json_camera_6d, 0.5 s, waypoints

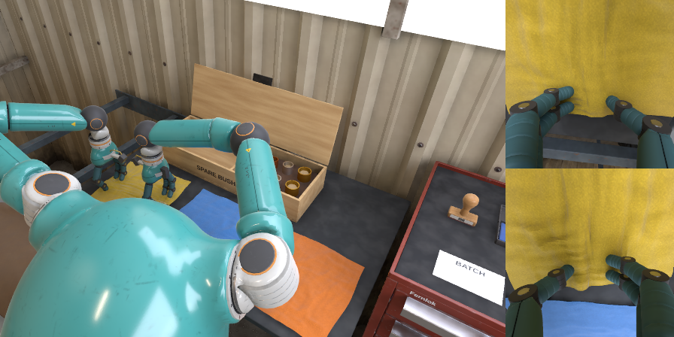R -282 91 1117, -1 78 62, 46 -55 70, 42, tips 0 -30 146, 12 29 147, -12 29 147. L -453 41 1176, -2 78 63, -45 55 -70, 43, tips 0 31 146, 12 -29 147, -12 -29 146. Base. Camera 789, 2 -78 -62
{"right": {"position": [-0.282, 0.091, 1.117], "rotation": [-0.886, -0.300, 0.355, 0.464, -0.547, 0.697], "gripper": 0.042, "thumb": [0.000, -0.030, 0.146], "index": [0.012, 0.029, 0.147], "middle": [-0.012, 0.029, 0.147]}, "left": {"position": [-0.453, 0.041, 1.176], "rotation": [0.894, 0.298, -0.335, -0.448, 0.552, -0.703], "gripper": 0.043, "thumb": [0.000, 0.031, 0.146], "index": [0.012, -0.029, 0.147], "middle": [-0.012, -0.029, 0.146]}, "base": [0.000, 0.000, 0.000]}

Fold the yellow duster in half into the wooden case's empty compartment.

{"right": {"position": [-0.281, 0.097, 1.122], "rotation": [-0.885, -0.301, 0.355, 0.465, -0.547, 0.696], "gripper": 0.042, "thumb": [0.000, -0.030, 0.146], "index": [0.012, 0.030, 0.147], "middle": [-0.012, 0.029, 0.147]}, "left": {"position": [-0.454, 0.044, 1.178], "rotation": [0.894, 0.297, -0.337, -0.448, 0.551, -0.704], "gripper": 0.039, "thumb": [0.000, 0.028, 0.146], "index": [0.012, -0.027, 0.147], "middle": [-0.012, -0.029, 0.147]}, "base": [0.000, 0.000, 0.000]}
